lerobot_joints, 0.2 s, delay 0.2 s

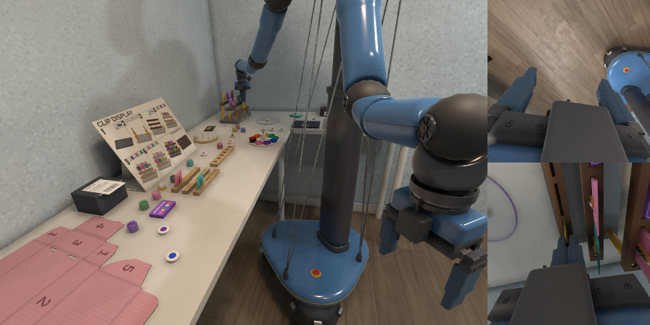R joints 92 41 48 0 -89 -138, 59 -799 121, 0 0 -100, 72 -69 0, 5. L joints 64 27 77 0 -104 -64, 307 677 146, 0 0 -100, 0 -100 0, 94. Torso joints 773. Base. Camera 626 856 473, -28 -86 -43, -94 34 -7
{"right_j1.pos": 92.0, "right_j2.pos": 41.2, "right_j3.pos": 47.5, "right_j4.pos": 0.0, "right_j5.pos": -88.6, "right_j6.pos": -138.5, "right_grip.pos": 5, "left_j1.pos": 63.8, "left_j2.pos": 26.9, "left_j3.pos": 76.9, "left_j4.pos": 0.0, "left_j5.pos": -103.7, "left_j6.pos": -63.8, "left_grip.pos": 100, "t1.pos": 772.9, "forward.pos": 0.0, "left.pos": 0.0, "turn_left.pos": 0.0}

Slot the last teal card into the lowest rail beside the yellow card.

{"right_j1.pos": 91.8, "right_j2.pos": 41.7, "right_j3.pos": 46.6, "right_j4.pos": 0.0, "right_j5.pos": -88.2, "right_j6.pos": -138.3, "right_grip.pos": 8, "left_j1.pos": 63.8, "left_j2.pos": 26.9, "left_j3.pos": 76.9, "left_j4.pos": 0.0, "left_j5.pos": -103.7, "left_j6.pos": -63.8, "left_grip.pos": 100, "t1.pos": 772.9, "forward.pos": -0.1, "left.pos": 0.0, "turn_left.pos": 0.0}
